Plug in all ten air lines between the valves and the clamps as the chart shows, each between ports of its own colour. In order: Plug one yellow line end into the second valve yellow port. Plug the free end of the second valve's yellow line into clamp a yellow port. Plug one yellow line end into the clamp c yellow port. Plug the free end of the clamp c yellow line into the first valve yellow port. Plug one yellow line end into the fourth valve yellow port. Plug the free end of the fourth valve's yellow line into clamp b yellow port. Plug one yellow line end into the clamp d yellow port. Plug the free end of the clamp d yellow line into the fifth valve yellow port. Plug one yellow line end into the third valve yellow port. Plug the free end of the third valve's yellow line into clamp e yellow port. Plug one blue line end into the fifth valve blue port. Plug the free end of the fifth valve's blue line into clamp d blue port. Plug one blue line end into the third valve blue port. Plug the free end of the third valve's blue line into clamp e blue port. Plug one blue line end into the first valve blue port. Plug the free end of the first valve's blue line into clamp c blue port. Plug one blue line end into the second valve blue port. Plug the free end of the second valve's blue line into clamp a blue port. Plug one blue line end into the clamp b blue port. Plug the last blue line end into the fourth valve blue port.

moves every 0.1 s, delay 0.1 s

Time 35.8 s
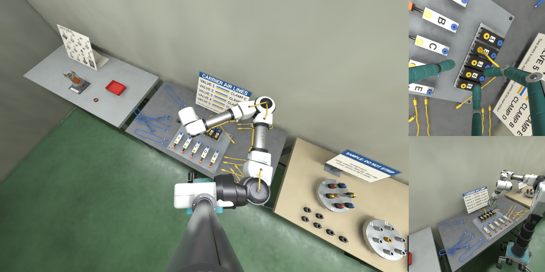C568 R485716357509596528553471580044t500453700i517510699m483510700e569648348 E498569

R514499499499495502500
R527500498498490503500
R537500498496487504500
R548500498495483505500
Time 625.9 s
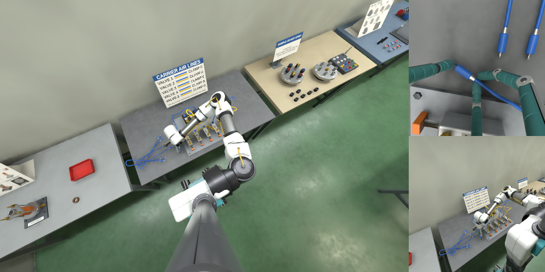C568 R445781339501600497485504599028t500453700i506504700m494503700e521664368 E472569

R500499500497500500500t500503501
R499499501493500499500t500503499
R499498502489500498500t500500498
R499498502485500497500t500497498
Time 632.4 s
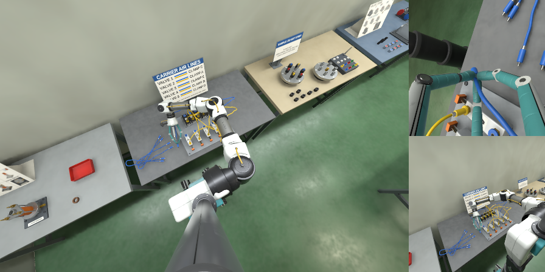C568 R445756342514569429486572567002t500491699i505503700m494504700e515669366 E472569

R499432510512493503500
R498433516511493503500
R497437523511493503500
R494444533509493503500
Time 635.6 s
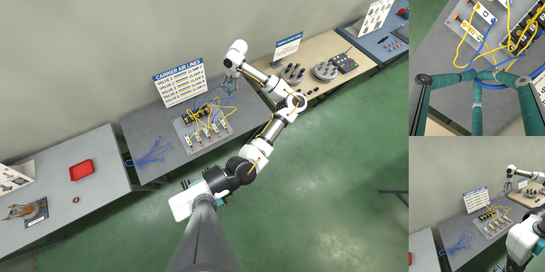C568 R543695412500600498438502578003t500491699i506504700m494504700e601640343 E472569

R508502497
hold
hold
hold
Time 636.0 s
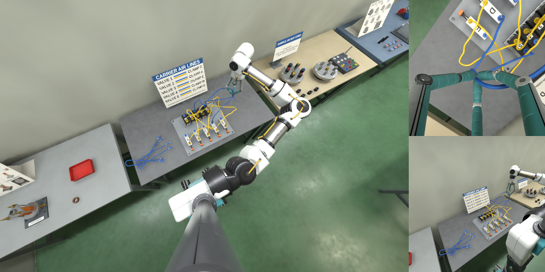C568 R547697412500600499437501577003t500491699i506504700m494504700e603641341 E472569

R499508497501499501500
R498520496502497501500
R496535494502495502500
R494543492503493502500e510512491
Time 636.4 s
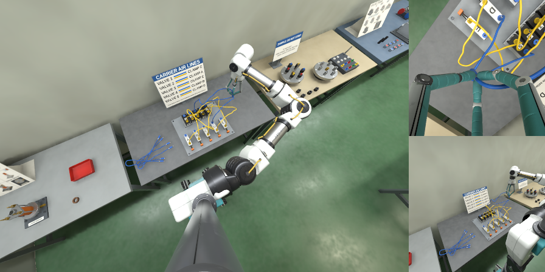C568 R547701412499600500435499576003t500491699i506504700m494504700e605643340 E472569

R491542486503488503500e513511487
R489536480505484505500
R488528474505482506500
R489524474504483506500
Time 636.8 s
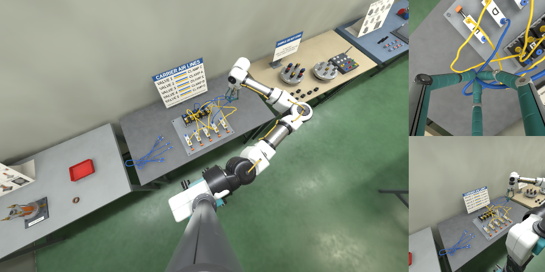C568 R544716407495600504425494566003t500491699i506504700m494504700e610647335 E472569

R492527480503487504500
R494532488502492503500
R497536494
R499536497
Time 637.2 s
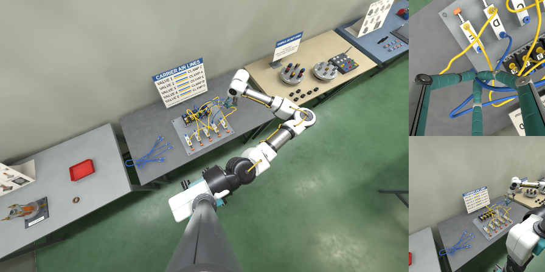C568 R541726402490599506417488554003t500491699i506504700m494504700e612650332 E472569

R500535498
R499535498
R497533498
R494531499
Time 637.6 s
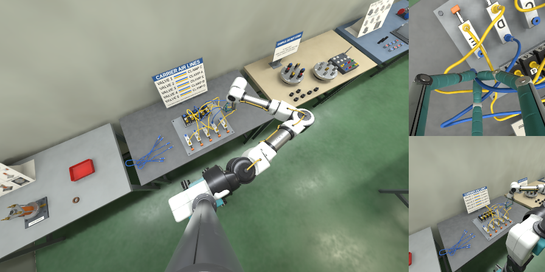C568 R540737402489599506416488554003t500491699i506503700m494504700e612651332 E472569

R490524499
R485518499
R482512499
R482508499
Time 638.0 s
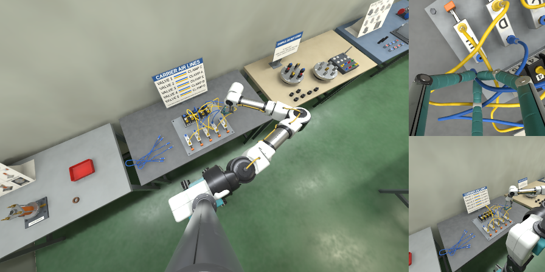C568 R537748402489599506416488554002t500491699i506503700m494504700e609653336 E472569

R487505499
hold
hold
hold
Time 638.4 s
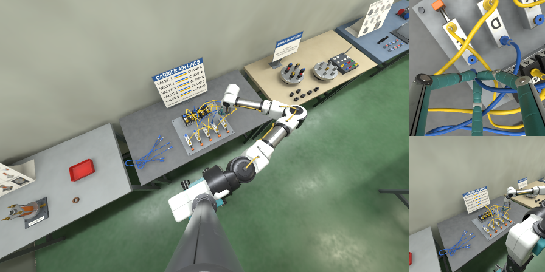C568 R533750402489599506416488554002t500491699i506503700m494504700e607653338 E472569

hold
hold
hold
R499499498
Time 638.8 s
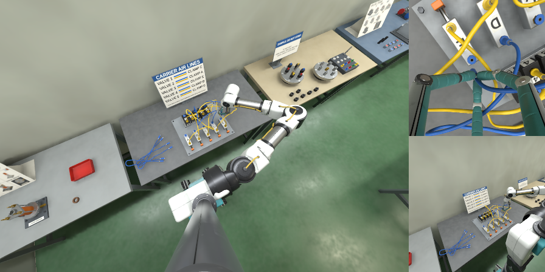C568 R533750402489599506417487554002t500491699i506503700m494504700e607653338 E472569

R500504497498499502500
R501510496496499505500e501499500
R502515496495499507500
R503515496495499507500
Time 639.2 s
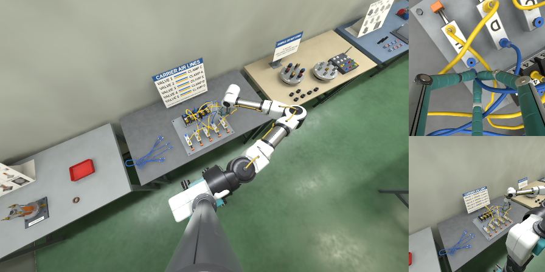C568 R533752401486599504417486553002t500491699i506503700m494504700e607653338 E472569

R502514496
R501511497498499503500
R500509498
R499508498
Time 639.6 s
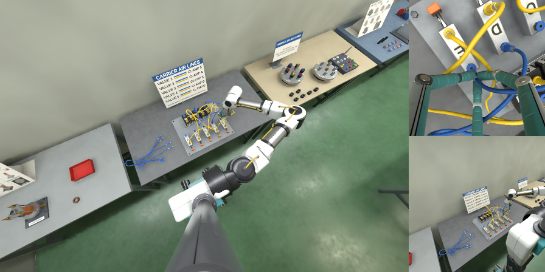C568 R533757400480598499417484553002t500491699i506503700m494505700e607654338 E472569

R499507498
R499506498
R500505498t500516494i480488490m520487490
Rt500517494i478487489m522486489
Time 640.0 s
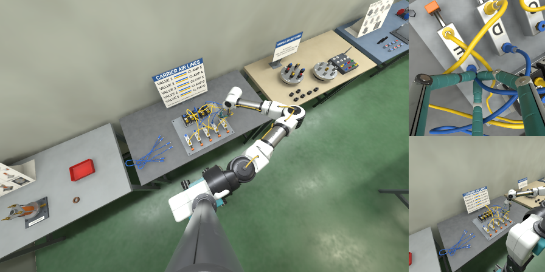C568 R533759401480598499417483553002t500491699i506504700m494505700e607654339 E472569

Rt500519493i476485488m524484488
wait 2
R500504497
R500506497
R500507497
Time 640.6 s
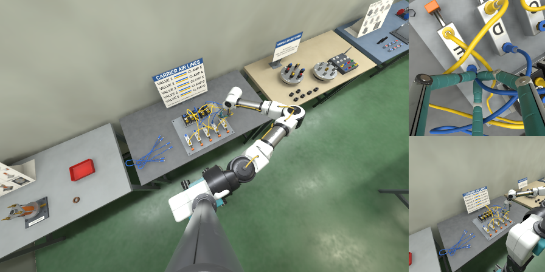C568 R533760401480598500417483553002t500492699i505504700m495505700e607654339 E472569

R501507497
R501507497
hold
hold
hold
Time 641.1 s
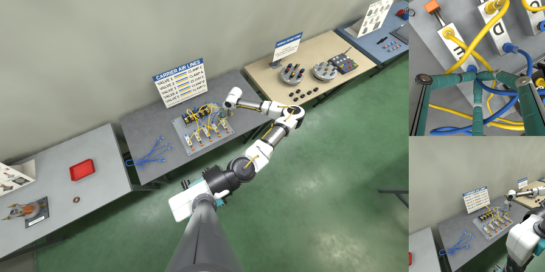C568 R534760402480598500417483553002t500492699i505504700m495505700e607654340 E472569

R501508497
R501509496
R501510496
R501508496
hold
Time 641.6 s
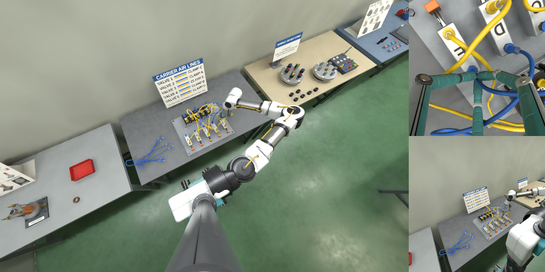C568 R534761401480598500417483553002t500492699i505504700m495505700e607655340 E472569

hold
hold
R500509497
R500510497
R500511497
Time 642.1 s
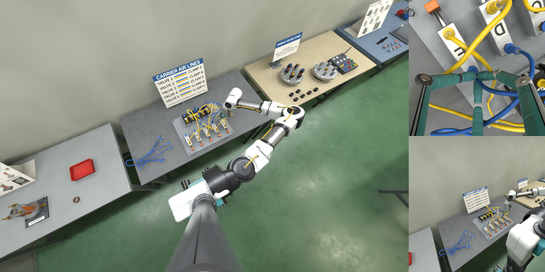C568 R534761402480598500417483553002t500492699i505504700m495505700e607655340 E472569

R500512497
hold
R500512497
hold
hold
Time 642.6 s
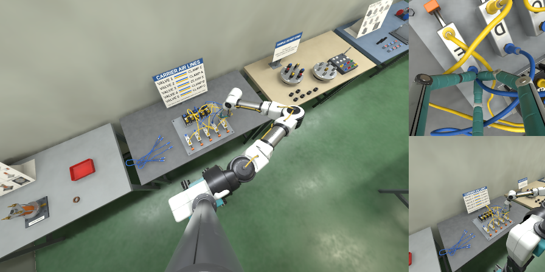C568 R534761402480598500417482553002t500492699i505504700m495506700e607655341 E472569

R500508498
R499504498
R499500499
R499498499
R499497499
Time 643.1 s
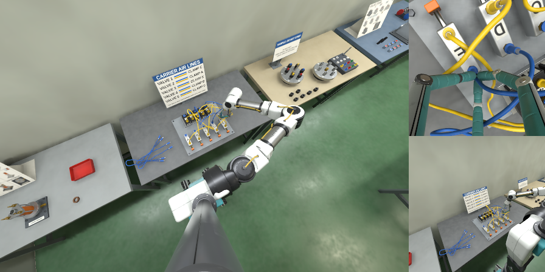C568 R534761401480598499417483553002t500492699i505504700m495505700e607655339 E472569

hold
hold
Rt500513496i482489492m517488492
hold
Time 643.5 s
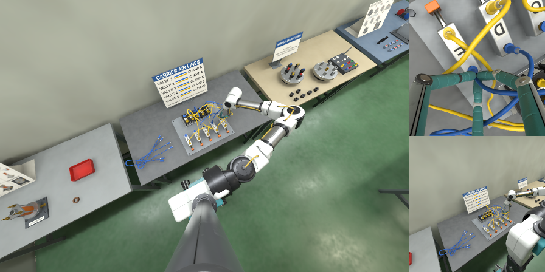C568 R534761401480598499417484553002t500491699i506504700m495505700e606655339 E472569

hold
R498497498t500514495
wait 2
Rt500516494i480488490m520487490
Rt500518494i478487489m522486489
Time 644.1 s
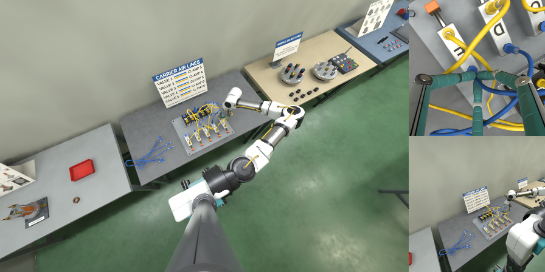C568 R533761400480598499417484553002t500491699i506503700m495505700e606654338 E472569

Rt500519492i476486487m524484487
Rt500495499i504502499m496502499
hold
Rt500495499i504503499m496503499
Rt500492501i506504500m494504500
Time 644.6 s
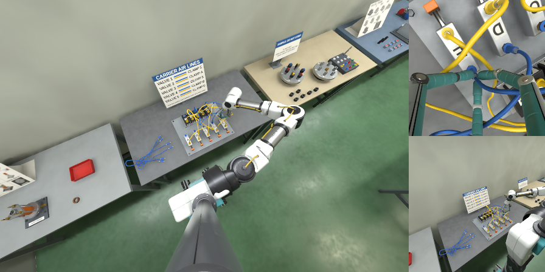C568 R533760400480598499417483553010t500486698i509505699m491507699e607654339 E472569

Rt500490502i507504501m493504501
Rt500490502i507504501m493503501
Rt500491501
Rt500492500m498500500
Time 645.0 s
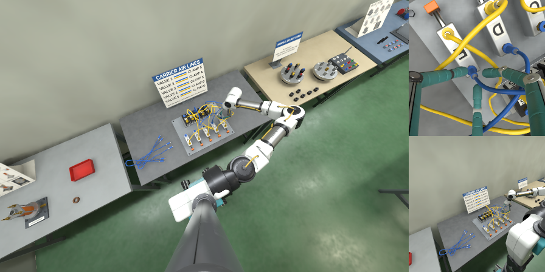C568 R533760400480598499417483553029t500474700i516509700m484510700e607654339 E472569

Rt500492500
Rt500492500
Rt500492500
Rt500492500
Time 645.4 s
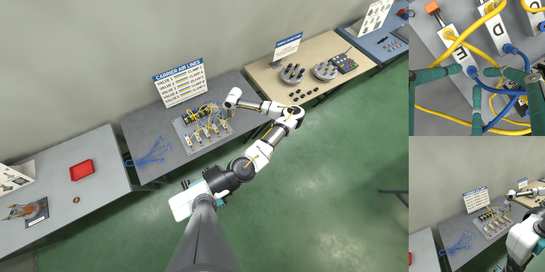C568 R533760400480598499417483553037t500463700i516510700m483510700e607654339 E472569

Rt500492500
Rt500492500
hold
hold
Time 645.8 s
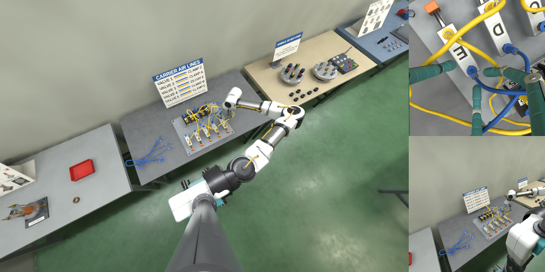C568 R533760400480598499417483553043t500455700i516510700m483510700e607654339 E472569

R500500499
hold
hold
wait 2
R499488498
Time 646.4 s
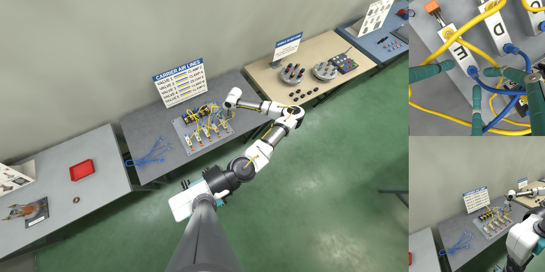C568 R533761401480598499417483553044t500453700i516510700m483510700e606654339 E472569

R499476498
R499464498
R500459498
R500453499
